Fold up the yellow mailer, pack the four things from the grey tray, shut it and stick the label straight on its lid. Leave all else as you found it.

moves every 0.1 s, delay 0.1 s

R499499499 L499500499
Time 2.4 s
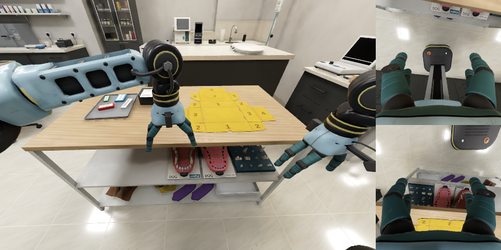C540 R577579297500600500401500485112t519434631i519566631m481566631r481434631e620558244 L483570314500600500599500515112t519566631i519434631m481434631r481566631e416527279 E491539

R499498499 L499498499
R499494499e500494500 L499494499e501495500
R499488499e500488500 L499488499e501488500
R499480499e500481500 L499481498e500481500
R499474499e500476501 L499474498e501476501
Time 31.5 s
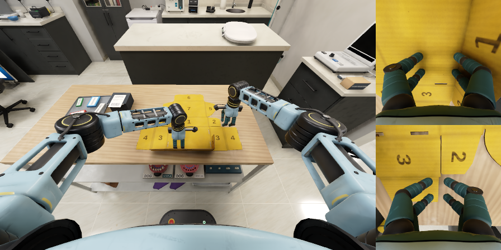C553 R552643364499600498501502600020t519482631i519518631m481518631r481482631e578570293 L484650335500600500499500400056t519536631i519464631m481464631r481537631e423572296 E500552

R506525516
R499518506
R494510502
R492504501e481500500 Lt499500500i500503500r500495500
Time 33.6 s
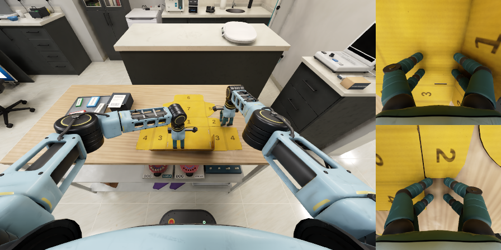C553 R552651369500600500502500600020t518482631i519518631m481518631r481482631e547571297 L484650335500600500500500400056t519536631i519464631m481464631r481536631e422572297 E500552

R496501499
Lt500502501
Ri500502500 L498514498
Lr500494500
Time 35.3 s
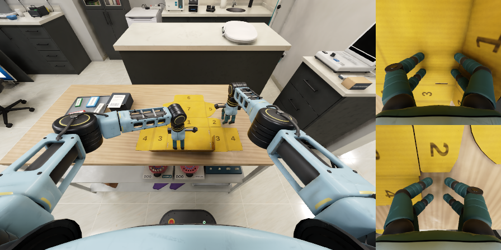C553 R555647370501600499501501600021t519482631i519519631m481518631r481482631e553570297 L484650333500600500500500400054t518537631i519466631m481466631r481534632e422572295 E500552

R502493489 Lm500499500r500497500
R501496482 Li500498500r500498500
R501497478 Lm500498500
R499498477 Li500498500r500499500
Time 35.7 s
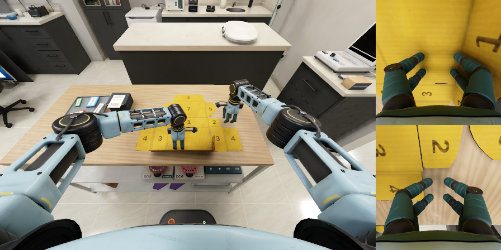C553 R556644368501600500502500600020t518482631i519518631m481518631r481482631e568570295 L484650333500600500500500400054t518536631i519466631m481466631r481533631e421572295 E500552

R498498479
R498499485 Li500499500r500501500
hold
hold
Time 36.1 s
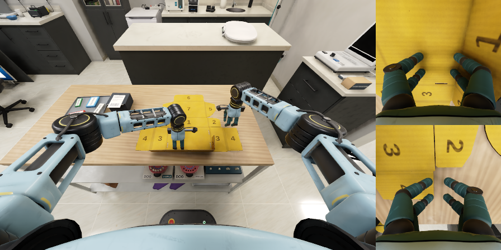C553 R556644362501600500502500600020t518482631i519518631m481518631r481482631e579571291 L484650333500600500500500400055t518536631i519464631m481464631r481533631e421572295 E500552

Lr500502500
hold
Lr500503500
hold
R500499498 Lr500503500
R500499497 Lr500503500
hold
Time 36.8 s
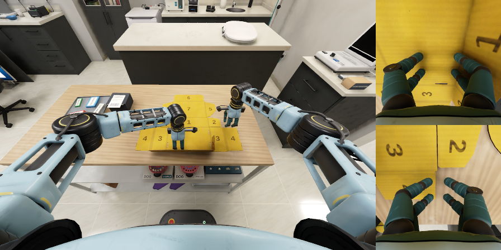C553 R555644361500600499501501600020t518482631i519518631m481518631r481482631e580571291 L484650333500600500500500400056t518536631i519464631m481464631r481535631e421572295 E500552

Lt501500499r500501500
Lr500499500
R499499498 Lm500499500
hold
Lt499500500
L499501498 B501500500
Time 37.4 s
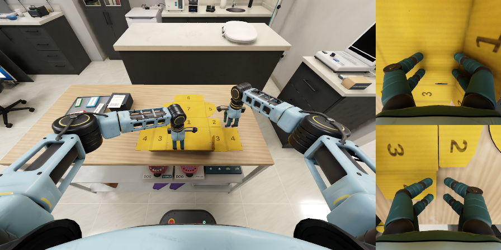C553 R555644361500600499501501600020t518482631i519518631m481518631r481482631e580571291 L484650333500600500500500400056t519536630i519464631m481464631r481537631e421572295 E500552

L499501495r500498500 B503499500
L498501492 B507499500
L498501489t500500501 B510499500
L498501487 B512498500
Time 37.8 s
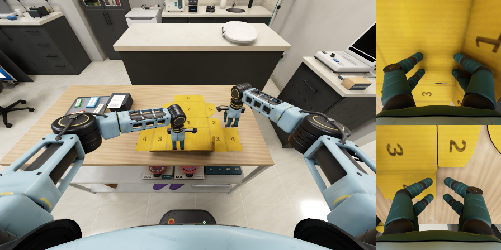C553 R555643361500600500501500600020t518482631i519518631m481518631r481482631e580571291 L484650333500600500500500400056t518536630i519464631m481464631r481537631e421572296 E500552

L497501486 B512498500
L498501487m500501500 B511498500
L498501490r500498500 B507499499
hold
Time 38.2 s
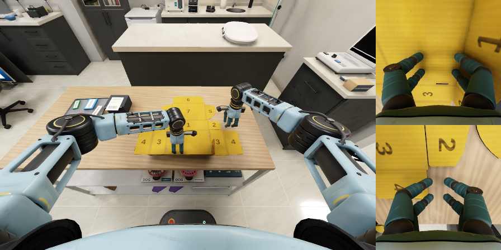C553 R555644361500600499501501600020t518482631i519518631m481518631r481482631e580571290 L483650328500600500499500400057t518537631i519464631m481464631r481536631e418572294 E500552

R500499498 L500501496t501498499i500499500
hold
Lt501499500
Lt500500501m500500501r500501501
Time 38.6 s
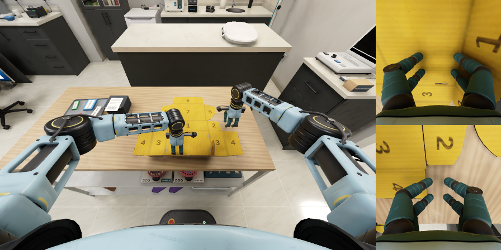C553 R556644361500600500501500600020t518482631i519518631m481518631r481482631e581571291 L483650327500600500499500400056t519536631i519464631m481464631r481534631e417572294 E500552

hold
Lr500502501
Lt499501500
Lr500503500
hold
Lm500499500r500504500
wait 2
R497506499 L500506499
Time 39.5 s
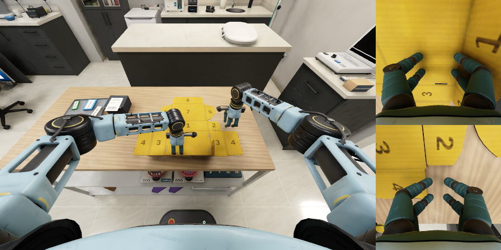C553 R555644361500600499501501600020t518482631i519518631m481518631r481482631e580571291 L483650327500600500500500400057t518536631i519463631m481464631r481536631e417572294 E500552

R495513499 L500511499
R493519500 L500512499r500502500
R493520501501499501500 Lm500498500
R492515501 Lt501500500i500501500
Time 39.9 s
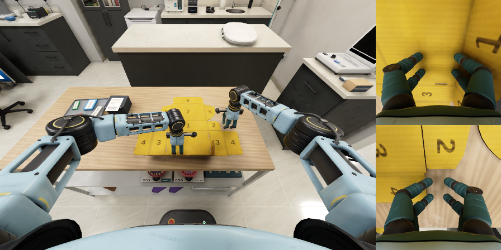C553 R554648362500600500501500600020t518482631i519518631m481518631r481482631e578573292 L483650328500600500500500400057t518536631i519463631m481464631r481536631e418573295 E500552

R491508501
R490502501 Lr500502501
R491500500
R493500500 Lt501499501
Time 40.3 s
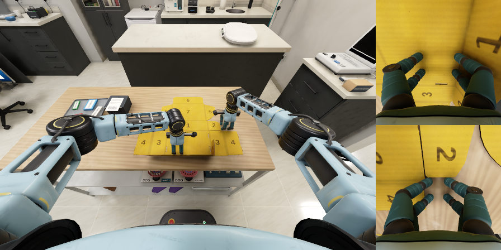C553 R551651362500600500501500600020t518482631i519518631m481518631r481482631e575574292 L483650328500600500500500400057t518537631i519464631m481465630r481536630e418573295 E500552

Li500501501
Lr500502502
hold
L500512499
Lm500497501
Lt500499500
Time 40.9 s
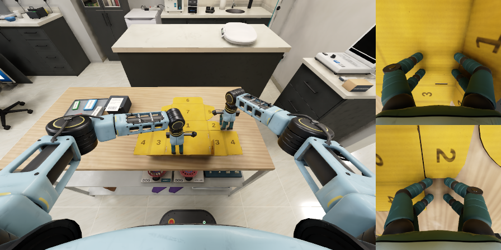C553 R551651362500600500501500600020t518482631i519518631m481518631r481482631e574575293 L483650328500600500500500400057t519537631i519464631m481465631r481536631e417573295 E500552

R494500500t501500500
Lt500498500i500501501
R493498500
R493494500 Lr500502501
R492486500i500499499
R489478500
R484471500i500498499 Lm500496501r500501501
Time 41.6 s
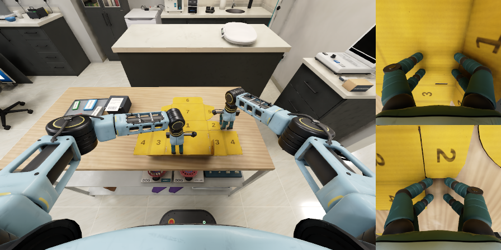C553 R550649362500600500501500600021t518482631i519519631m481518631r481482631e575574293 L483650328500600500500500400057t519536631i519464631m481465631r481536631e417573295 E500552

R477469500499499503500
R467469500499499508500 Lt500498501
R458477500499499513500 Li500502501
R451490499499499517500t501500500i500497500
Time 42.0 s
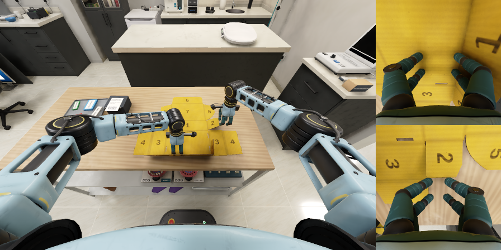C553 R546639363498600501502499600022t519481631i519519630m481518631r481482631e576571294 L482650328500600500500500400057t519536631i519463631m481464631r481536631e417573296 E500552

R449506499499499516500t500501500i500499501m500499500r500501500e486507503
R450522499499499511500t500506498i500496499m500494498r500506498
R455536499498499501500t500507498i500494500m500492498r500508498 Lr500503501
R460543501499500491500t500507498i500494499m500493498r500507498 Lt500501500i500504500m500499500
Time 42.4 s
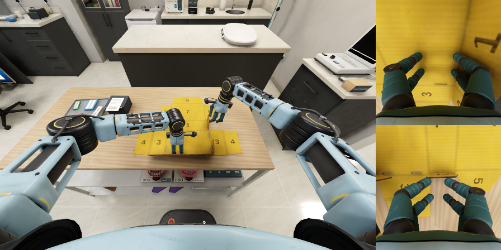C552 R531635363480598501501499600022t519480631i519518629m481517631r481483631e574571295 L483650329500600500500500400056t519534631i519462632m481462632r481535631e418573296 E500552

R470531502500500487500t500507498i500495499m500494498r500506498 Li500504500
R482519501t500508497i500496498m500495498r500505498
R495496502t500509497i500496498m500496498r500504498 Li500503500m500498500
R507467503t500510497i500496498m500496498r500504498
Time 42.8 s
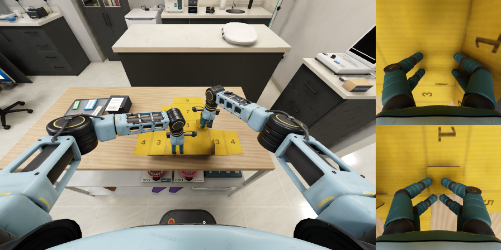C553 R520647362490599499500501600015t519481631i519512628m481509628r481491628e559574296 L484650328500600500500500400056t519536631i519464631m481464631r481536631e418573295 E500552

R519448501501501497500t500510497i500495499m500496498r500504498
R530444494501501493500t500511497i500495499m500495498r500505498 Li500503500
R542457485500501491500t500511496i500496499m500494498r500506498e548479495
R555477477i500497498e557487486
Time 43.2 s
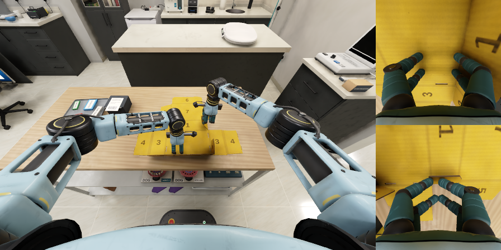C553 R524635361494600500500500600006t518485630i519507627m481506627r481493627e567570297 L483650328500600500500500400056t519536631i519464631m481464631r481536631e418573295 E500552

R564498471t500507498i500493498m500490496r500510496e562496477
R568513468t500497504i500505505m500503504r500497504e562503469
R567521467t500497504e556505466 Lr500501500
R565526466t500500503i500503504m500501503r500499503e551504463
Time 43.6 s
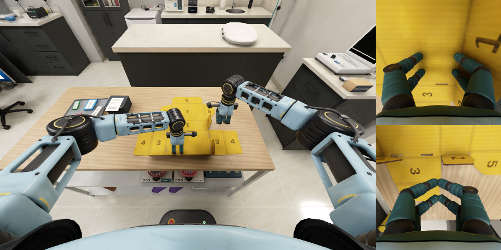C553 R543631353499600501501499600000t518492629i519506627m481506628r481493628e586567290 L483650328500600500500500400056t519536631i519464631m481464631r481537631e418573295 E500552

R563529466t500504500i500499501m500498501r500502501
R563530466t500505500i500496501m500496501r500504501
R555529470t500504500i500496500m500496500r500504500 Li500504500m500498501
R543527476t500503499i500496499m500496498r500504498
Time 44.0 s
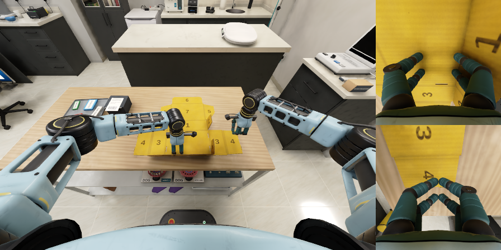C553 R564640342499600501501499600000t518493631i519508631m481507631r481493631e602569277 L483650328500600500500500400056t519536631i519464631m481464631r481537631e418573295 E500552

R526525484t500509496i500487494m500486493r500514493
R512522492t500505498i500494497m500493497r500507497
R501517497 Lr500501501
R495510499
